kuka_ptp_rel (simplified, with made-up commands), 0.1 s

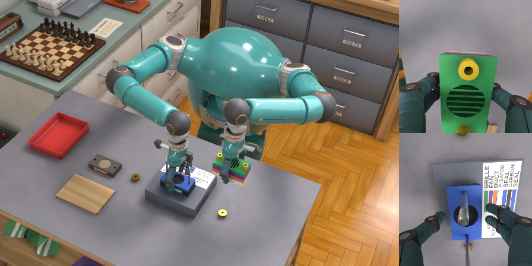R joints 127 43 -78 79 103 -94 -107, 554 -33 92, 0 0 -100, -99 14 0, 68, tips 0 -43 146, 12 42 147, -12 42 147. L joints 136 55 -79 75 109 -104 -137, 566 138 199, 0 1 -100, 99 -14 0, 48, tips 0 33 145, 12 -32 147, -12 -32 146. Torso joints 368. Base. Camera 1637 357 1366, -70 -21 -68, -32 95 3

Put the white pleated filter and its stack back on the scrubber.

R: GRIP(72.6)
L: GRIP(33.0)
